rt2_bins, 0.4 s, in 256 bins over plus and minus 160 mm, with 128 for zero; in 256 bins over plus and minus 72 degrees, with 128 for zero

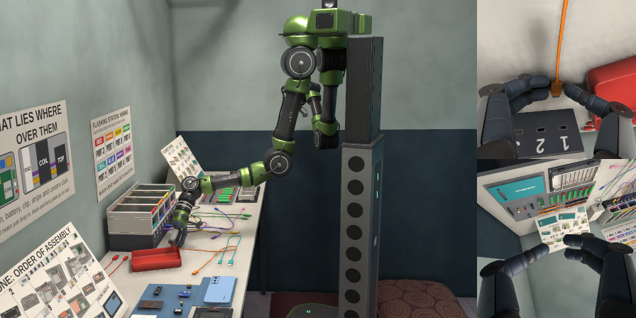R 420 -454 346, 57 46 -68, -40 88 26, 19, tips 0 -19 130, 12 17 131, -12 18 130. L 463 518 4, 18 15 -97, -25 96 11, 20, tips 0 19 129, 12 -18 130, -12 -18 131. Base. Camera -522 1917 735, 44 -87 -23, -89 -45 -3

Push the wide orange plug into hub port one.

0 128 128 128 128 128 128 216 128 128 128 128 128 128 128 128 128 128 128 129 128 128 131 223 128 125 129 128 131 129 128 131 128 128 128 128
